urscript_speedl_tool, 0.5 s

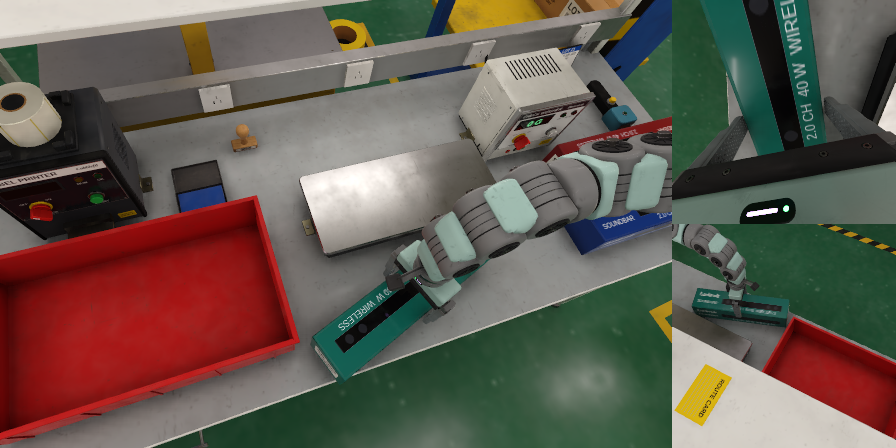R 232 785 232, 1 100 0, -62 1 79, 110. Base. Camera 867, 10 90 43, 99 -11 0

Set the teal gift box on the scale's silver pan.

speedl(in_tool([-0.001, 0.000, 0.084, 0.00, 0.00, 0.00]), a=5)
rq_move(0)
set_base([0.000, 0.000, 0.000])
